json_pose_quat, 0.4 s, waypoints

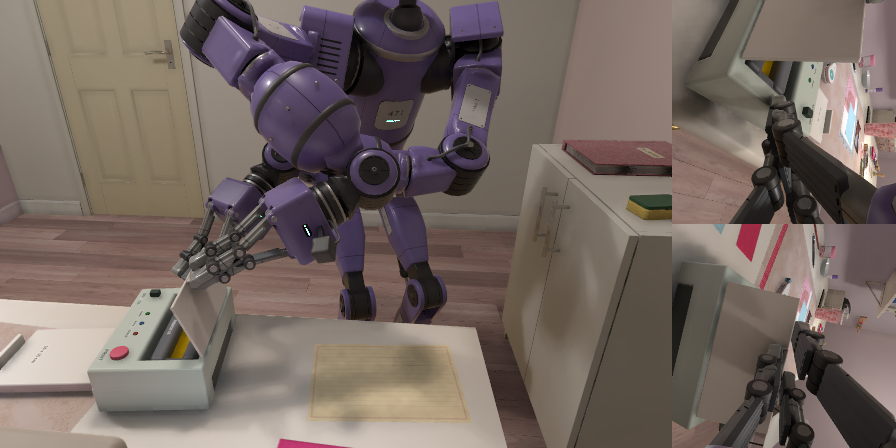R 620 -455 152, 10 -92 -38, -6 -39 92, 5. L 487 -490 78, 49 -69 -54, 29 -45 84, 0. Camera 1139 -410 449, -88 21 -43, 24 97 -1
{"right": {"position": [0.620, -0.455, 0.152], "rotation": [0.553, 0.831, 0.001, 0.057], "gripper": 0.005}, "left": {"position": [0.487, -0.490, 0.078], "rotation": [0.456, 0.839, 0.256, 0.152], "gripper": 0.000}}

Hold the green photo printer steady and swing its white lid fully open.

{"right": {"position": [0.624, -0.448, 0.154], "rotation": [0.557, 0.828, -0.013, 0.063], "gripper": 0.045}, "left": {"position": [0.487, -0.490, 0.067], "rotation": [0.448, 0.843, 0.262, 0.140]}}
